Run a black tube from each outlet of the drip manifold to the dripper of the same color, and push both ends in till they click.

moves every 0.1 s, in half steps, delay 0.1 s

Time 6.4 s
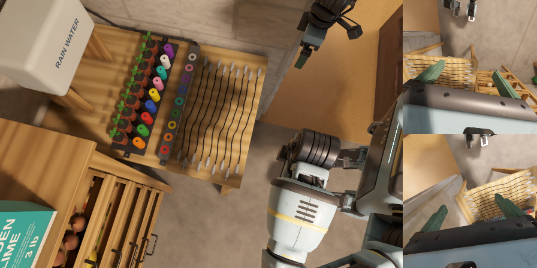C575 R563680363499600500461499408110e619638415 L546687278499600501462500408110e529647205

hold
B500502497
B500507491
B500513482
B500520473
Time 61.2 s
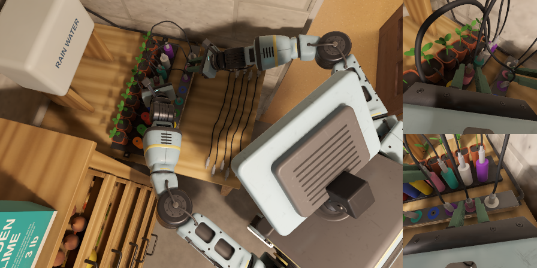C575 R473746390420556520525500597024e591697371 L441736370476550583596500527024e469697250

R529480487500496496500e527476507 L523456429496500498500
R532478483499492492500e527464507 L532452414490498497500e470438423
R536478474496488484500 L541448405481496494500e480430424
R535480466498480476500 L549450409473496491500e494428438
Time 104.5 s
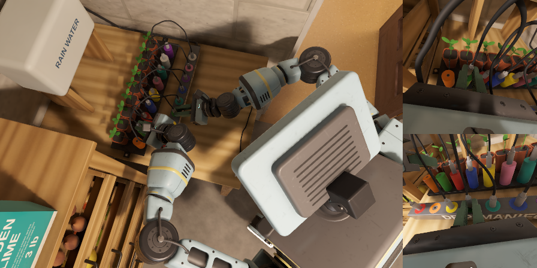C575 R460747341409542507508500600012e580710366 L429731322421550536541500591012e461681231

hold
R498498500
R496496498502500496500
R494492499501500492500
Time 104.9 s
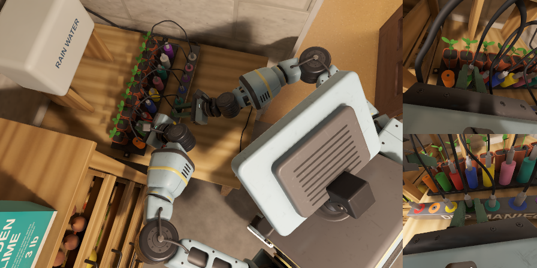C575 R460747341409542507508500600022e580710366 L429731322421550536541500591012e461681231

R494492501499500492500
R494494503499500494500
R496498500500500496500
hold
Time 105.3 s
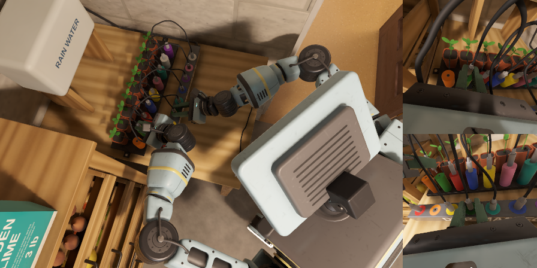C575 R458746342412546507508500600022e578705365 L429731322421550536541500591012e461681231

hold
hold
R502500500500500500478
hold
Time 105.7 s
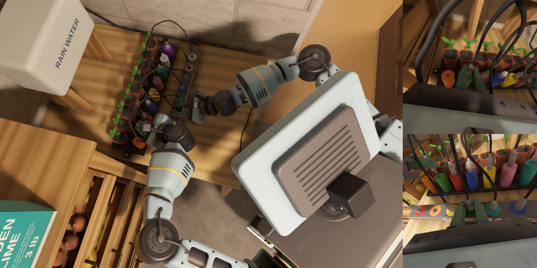C575 R458746341412547507508500600022e577705364 L429731322421550536541500591012e461681231

R500500502
hold
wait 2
R500500500501500506500
R502504500501500510500
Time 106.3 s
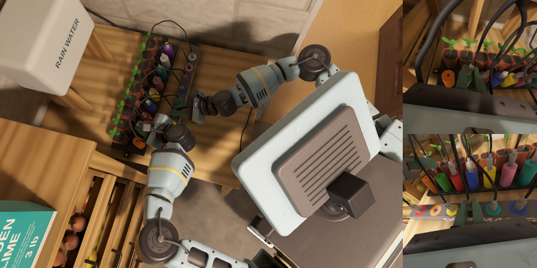C575 R458746341412547507507500600012e577705364 L429731322421550536541500591012e461681231

R502518502501500506500
R500532502500500496500
R500544502499500490500e491502495
R500554502499500488500e487502493
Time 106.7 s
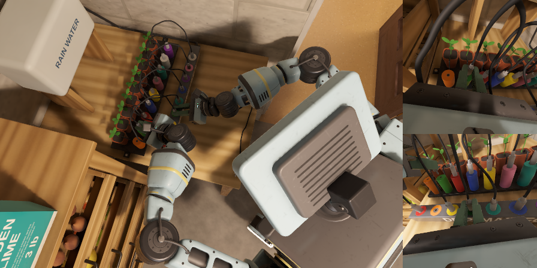C575 R459746341410542507507500600012e579709365 L429731322421550536541500591012e461681231

R500556502
hold
hold
R500544502
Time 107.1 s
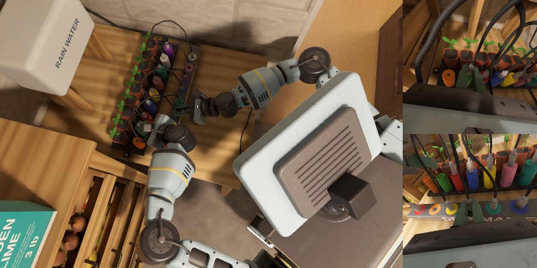C575 R458747341410542506507500600012e578709365 L429731322421550536541500591012e461681231

R500528502499502494500
R500512502500502498500
R500508502498502498500
hold
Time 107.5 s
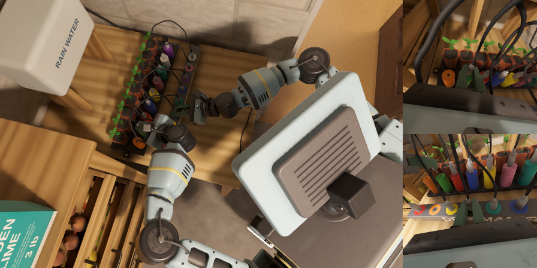C575 R458747341409542507507499600012e579710365 L429731322421550536541500591012e461681231

R500508502500500498500
hold
hold
R500512502500500496500 L500508500498500498500
R500514502 L500514500
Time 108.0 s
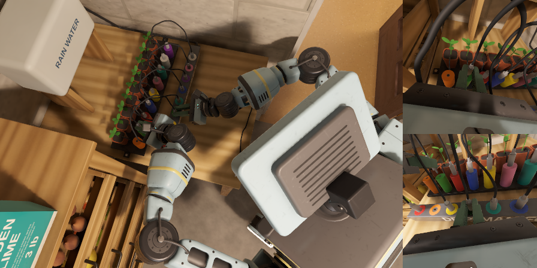C575 R458747341409542507507500600012e579710365 L429731322421550535541500591012e461681231

L496520502
L494524505500500498500
L496534504498500496500
L500542502497500494500
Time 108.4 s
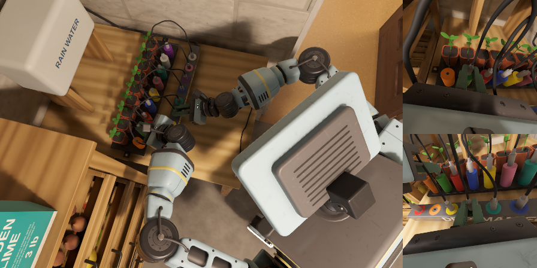C575 R458747341409542507507500600012e579710365 L428735323422552535541500591012e461683231

L502548500497502490500
L502554500495502488500
L502552500
hold
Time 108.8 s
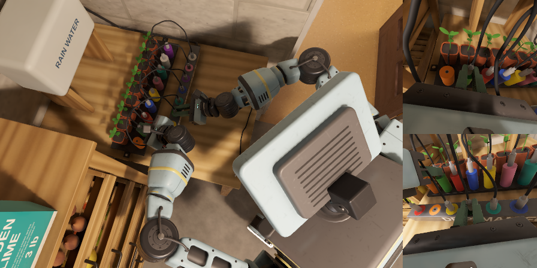C575 R458747341409542507507500600012e579710365 L428737323422552535541499591012e460685232

hold
L502542500
R500512502 L502526500495502494500e502496504
R500508502500500498500 L502508500498502498500e502494504
L502504500498500500500e502494500
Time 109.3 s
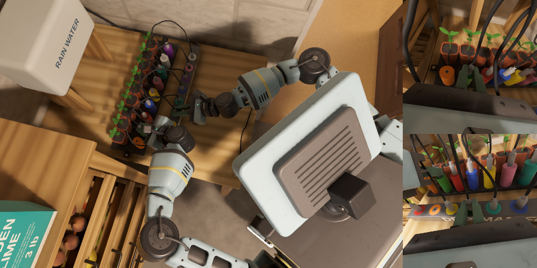C575 R458747341409542507507500600012e579710365 L428737323422551535541499591012e461684232

hold
R500508502
hold
R500508502500500498512 L502504500498500498512
hold
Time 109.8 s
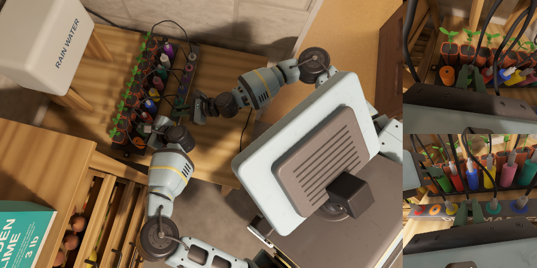C575 R458747341409542507507500600012e579710365 L428737323422551535541500591012e461684232

hold
hold
R502500498 L502498500
R508498499 L519488492
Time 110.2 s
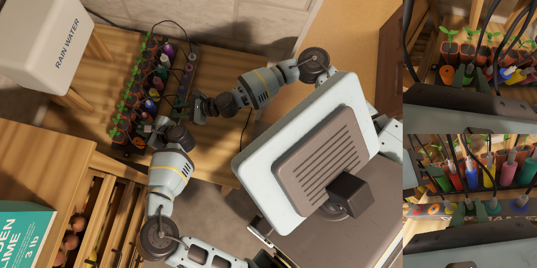C575 R458748341410542507507500600024e579710365 L429738323422552535541500591024e461684232

R518492500 L538474482500502500500
R528484499500500498500e521480512 L559458472500502498500
R536478496500498496500e523468514 L577450466500504496500
R542470498499494492500e532452517 L593444463497510492500
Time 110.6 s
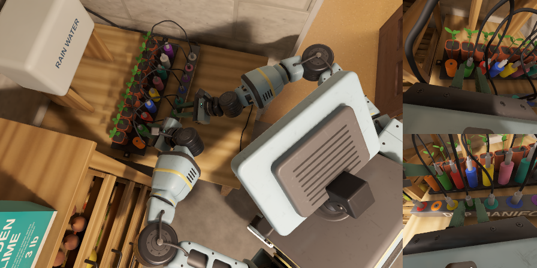C575 R462746341410543506507500600024e581708367 L436733319423553536542500591024e461680229

R548470499499488488500e536440516 L597448462493514487500
R546464499500484484500e535416511 L587456469488520481500
R544468500500482480500e528400499 L576472476484526480500e504482479
R540468502502480478500e523392488 L570476481484528478500e501478468
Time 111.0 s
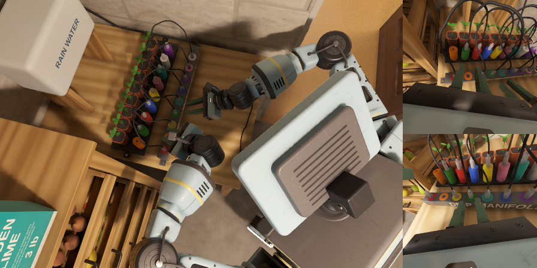C575 R473738341414552498498500600024e589696370 L458721311434563542554500584024e462671222

R545482504502480476500e523414486 L567484485484526478500e504480476
R549492503504480476500e526452495 L565488489484526478500e507484485
R551498503504478476500e527488505 L566492493482526480500
R550504501503476474500e525516514 L564494496480526480500
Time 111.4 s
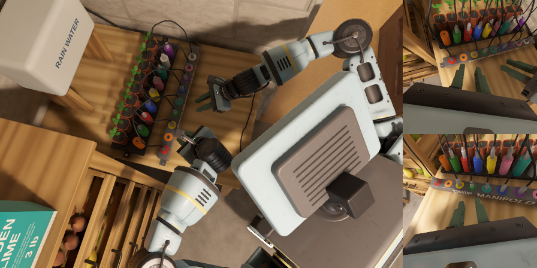C575 R483734341425565488483499599024e594678368 L473717308454577544570500572024e463666217

R569514505509470465500e528522515 L580500494472532477500
R592524515516460456500 L601508490463540472500
R605524528519454452500 L607522481455544470500
R607522540523452451500 L596536474449546473500
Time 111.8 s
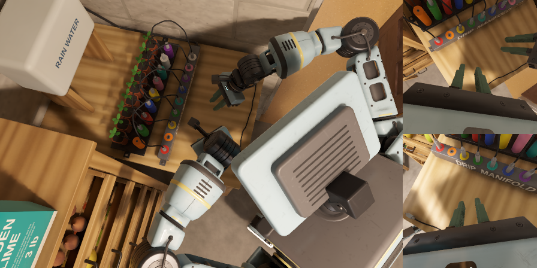C575 R499738344450584479459499591024e600681371 L492718306479592533586501551024e464665220

R606516556529452453500 L581554466445546475500
R603514568534452456500e510476495 L572562459446546479500
R599512581538452458500e512476495 L562562456446544485500
R589510589540452462500e512478495 L550558457447542493500
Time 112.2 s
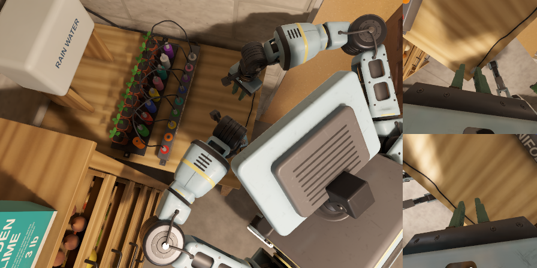C575 R521741356487598488430499571024e604679371 L509730298500600498598500519024e466671234

R578512601543454468500e514482497 L538554458447538497500
R569512608545454471500 L526546459450536499500
R554518597544458477500 L517542466456532502500
R542528580540462482500e519518508 L511544473462528504500e538522556
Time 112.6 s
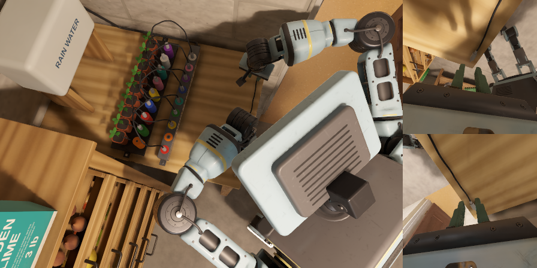C575 R538743376509598518410500544024e608675371 L516741290496592461600500491024e472678248

R526532554533472489500e513524511 L506542483470522505500e541506544
R513532529523480494500 L503536492480518504500e532506535
R505520512514488497500 L500522496490510503500
hold
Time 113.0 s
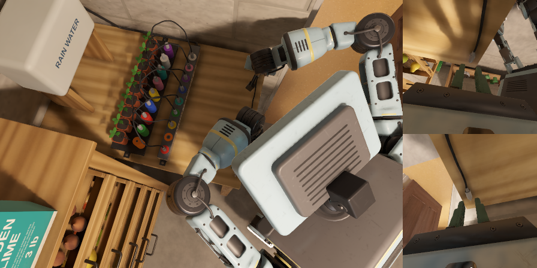C575 R543750386511591540403500526024e610679372 L518749286486582445597500475024e480681258

L500502500
hold
hold
hold
R500514500500502500496 L500514500500500500497
